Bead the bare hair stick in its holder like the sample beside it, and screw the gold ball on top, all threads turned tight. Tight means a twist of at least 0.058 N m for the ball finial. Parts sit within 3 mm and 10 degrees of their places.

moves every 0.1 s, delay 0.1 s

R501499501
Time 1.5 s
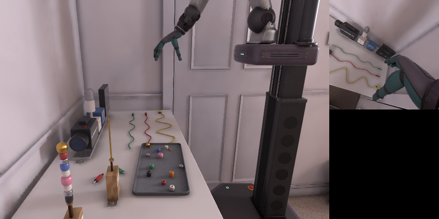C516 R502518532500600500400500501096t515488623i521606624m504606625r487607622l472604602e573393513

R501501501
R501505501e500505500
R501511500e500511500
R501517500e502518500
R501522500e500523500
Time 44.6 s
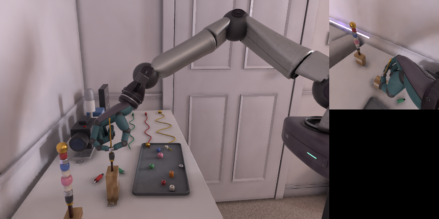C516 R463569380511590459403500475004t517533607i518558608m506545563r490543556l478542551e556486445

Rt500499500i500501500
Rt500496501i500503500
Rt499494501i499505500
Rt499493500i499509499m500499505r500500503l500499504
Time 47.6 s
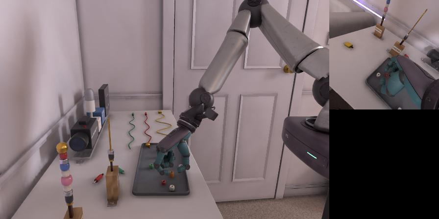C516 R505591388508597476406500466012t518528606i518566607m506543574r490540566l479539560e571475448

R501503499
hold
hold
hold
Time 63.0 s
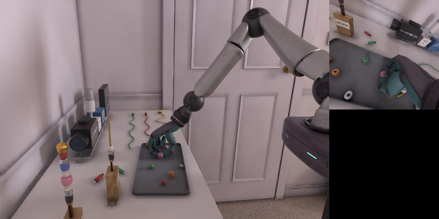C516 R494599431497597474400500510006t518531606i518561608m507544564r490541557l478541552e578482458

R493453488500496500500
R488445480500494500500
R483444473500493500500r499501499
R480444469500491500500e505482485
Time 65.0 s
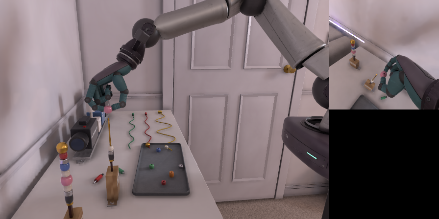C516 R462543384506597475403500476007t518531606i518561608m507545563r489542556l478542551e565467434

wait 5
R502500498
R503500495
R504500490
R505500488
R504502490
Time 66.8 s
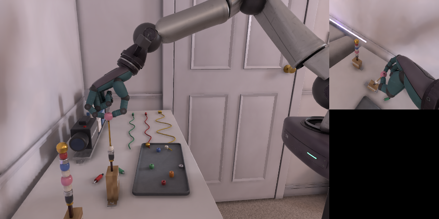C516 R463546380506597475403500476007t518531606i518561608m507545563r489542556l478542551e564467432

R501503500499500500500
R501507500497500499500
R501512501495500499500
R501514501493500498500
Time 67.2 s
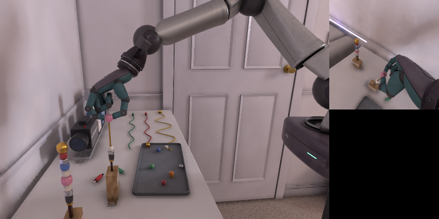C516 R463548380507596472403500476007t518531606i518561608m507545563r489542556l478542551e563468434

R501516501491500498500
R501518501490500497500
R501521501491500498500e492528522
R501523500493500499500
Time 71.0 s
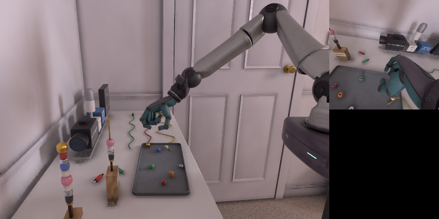C516 R491576436490590458402500522012t517528607i518566607m506543575r490541566l478539559e593479461

R533526540500510499500
R528528532500508499500
R520529521
R512528510
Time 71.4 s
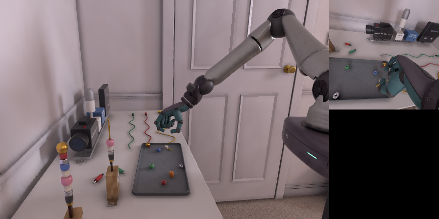C516 R502586450486591460406500535012t517528607i518566607m506543575r490541566l478539559e604484466

R506522503
R502515499
R500507498
hold
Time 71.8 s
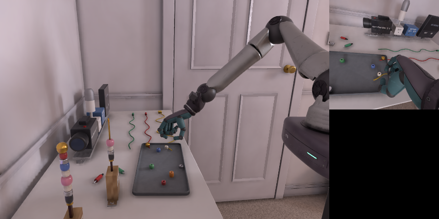C516 R504593451486591460406500535012t517528607i518566607m506543575r490541566l478539559e604488468

hold
hold
R498501498
R495504495
R492509493
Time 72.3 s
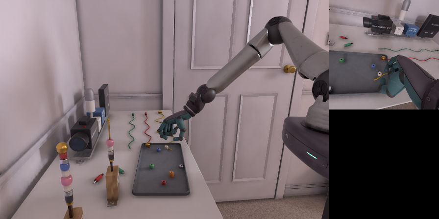C516 R503593451486591460406500535012t517528607i518566607m506543575r490541566l478539559e603488468

R491513492
R493515494
R496514496
R499510498
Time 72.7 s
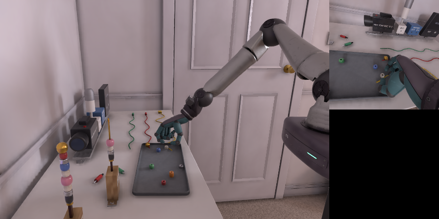C516 R500597449486591460406500535012t517528607i518566607m506543575r490541566l478539559e598490469

R500506499
hold
hold
hold
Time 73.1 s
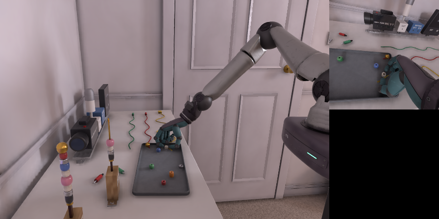C516 R500600449486591460406500535012t517528607i518566607m506543575r490541566l478539559e596493469

R501500499t500505499i500495500
hold
hold
Rt500502500i500495500
Ri500495500
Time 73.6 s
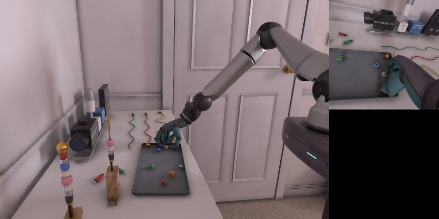C516 R500601449486591460406500535006t517532606i518562608m506543575r490541566l478539559e596493469

Rt500497500
Rt500498500i500499500
Rt501502499i501498499m500500498r500500499l501500499
Rm500500497r500500497l501500497
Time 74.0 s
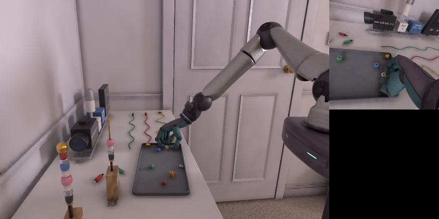C516 R500601449486591460406500535005t517531606i518558608m506543575r490541566l478539559e596493469

Ri500497498m500500497
Rt500502499m500500497r500500497
Ri500497499m500500497r500500497l500501498
Rt500502499m500500497
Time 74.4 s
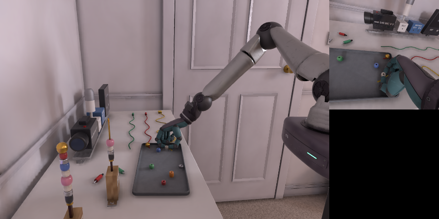C516 R500601449486591460406500535003t518533606i518558608m506543571r490540563l479539556e596493469

Rm500500497r500501497l500501498
R500496500i501496498m500500497l500501498
R500490499r500501498
R498478496500499501500t500502499m500501498
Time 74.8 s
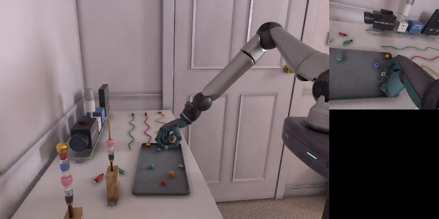C516 R500600449486591460406500535002t518534606i518558608m506544567r490541560l478540554e596493469

R496465490500498501500r500501499
R491454482500495500500r500501499
R486449473500492500500i501495498m500500499l500500499
R480448465500489500500t500503499r500500499
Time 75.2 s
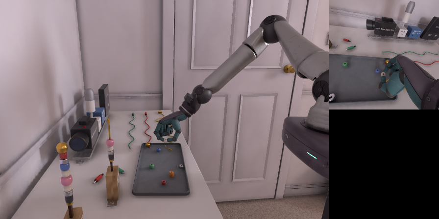C516 R498590446486591460405500533003t518533606i519558608m506544566r490542559l478541553e598486466

R477450460500487500500m500500499r500500499e492480485
R475452457500485500500t499504498m500500499r500500499l501501499
R474455456500484500500i500495497m500501499r500501498
R474457454499483500500m500501499l500501499
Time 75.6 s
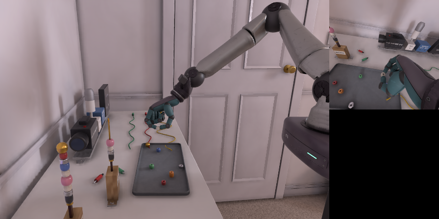C516 R491573433492591459402500519003t518533606i519558608m506544564r490542558l478541552e595477460

R473458453499483500500t501504498
R473459452500483500500i501494497m500500499
R472461450500484500500
R471464449500485501500t500505497
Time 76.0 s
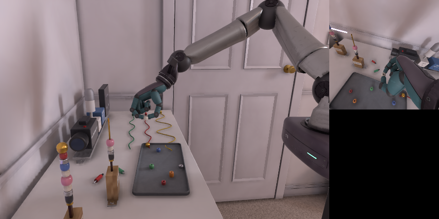C516 R481559418501591458400500498003t517533606i518558608m506545563r490543556l478542551e587476456

R471467448500486500500
R472471449500488501500
R473477451499491500500i501494496
R477485457499494500500
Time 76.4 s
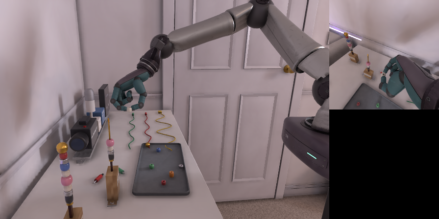C516 R471547400508591459402500481003t517534606i518558608m506545563r490543556l478542551e575475450

R480492464
R486497473
R490499481500500501500
R495500489
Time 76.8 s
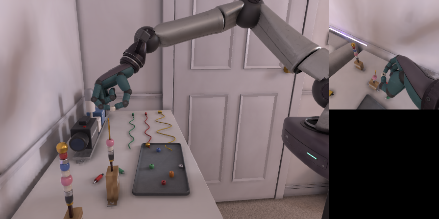C516 R463543386511590459403500475003t517534606i518558608m506545563r490543556l478542551e564475443

hold
hold
hold
R501500500
hold
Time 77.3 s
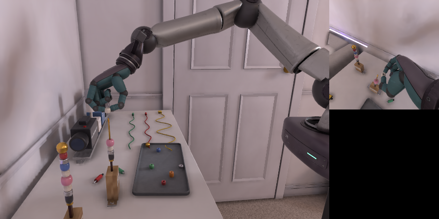C516 R462543384510591459403500476003t517534606i518558608m506545563r490543556l478542551e564475442

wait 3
R502499497
R503499494
R504499490
R504500489
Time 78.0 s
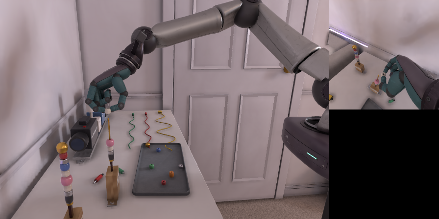C516 R462544383510591459403500476003t517534606i518558608m506545563r490543556l478542551e564475442

R504502491
R503504494
R502505497
R501505499
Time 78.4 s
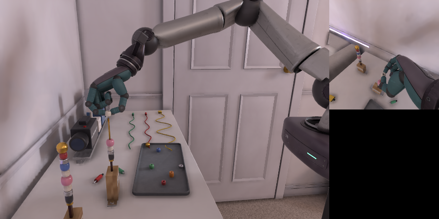C516 R463545380510591459403500476003t517534606i518558608m506545563r490543556l478542551e563474441

R501505500
R501504500
R501503500
Re498504503
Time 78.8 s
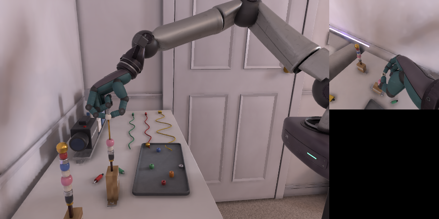C516 R463546380510591459403500476003t517534606i518558608m506545563r490543556l478542551e563475441

hold
hold
hold
R501503500
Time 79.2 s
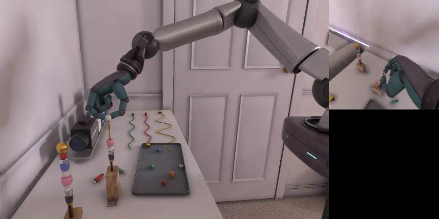C516 R463547380510591459403500476003t517534606i518558608m506545563r490543556l478542551e563476442

R501508500
R501517500
R501523500
R501526500
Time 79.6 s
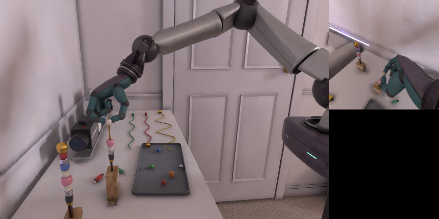C516 R463550380510591459403500476003t517534606i518558608m506545563r490543556l478542551e562477442

R501524500
R501517500
R502511500t501504498i501495498
R501505500t500501499i500498499
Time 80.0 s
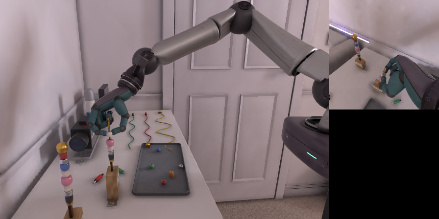C516 R463558380510591459403500476003t517534606i518558608m506545563r490543556l478542551e559480443

R501502500t500499500i500501500
Rt500496501i500503500
Rt500494501i500505500
Rt500491501i499510499m500499505r500498503l501498502
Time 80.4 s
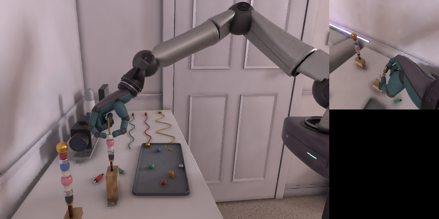C516 R463559380510591459403500476008t517530607i518561608m506545563r490543556l478542551e559481443

Rt500495500i499508499m500499506r500497504l500499503
Rt500498499m500500506r500499505l500499504
Ri500501500m500500506r500499503l500499503
Rm500500505l501498504
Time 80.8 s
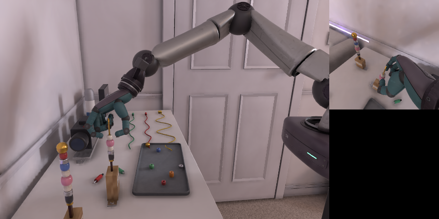C516 R463559380510591459403500476016t517525607i517568607m506544569r490541561l478541555e559481443

Rm500499504r500500502
Rr500500502l501500504
Rr500500502l501500502
Rr500500502
R501499501r500500503
R500499506t500503499i500497499r500500501
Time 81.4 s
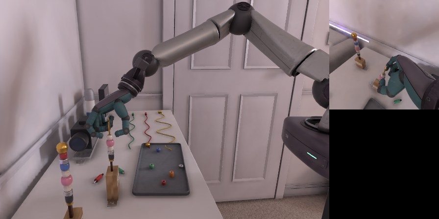C516 R463559380510591459403500476015t517525606i518568607m506543574r490540564l479539559e559481443

R499499513t499500500i499500500r500500501
R499500528501501500500t500502500i500498500
R502502541501504500500t500500501i500500501
R511506552502508500500
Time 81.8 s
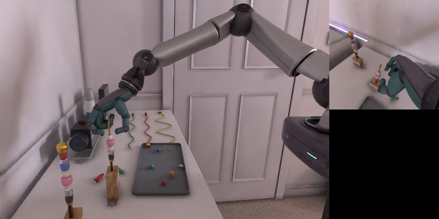C516 R462559386510591459403500476013t517527606i517567607m506543574r490540565l479539559e560482445

R519510557503512501500
R526514558505515501500
R530516557505517501500
R533519555506518500500
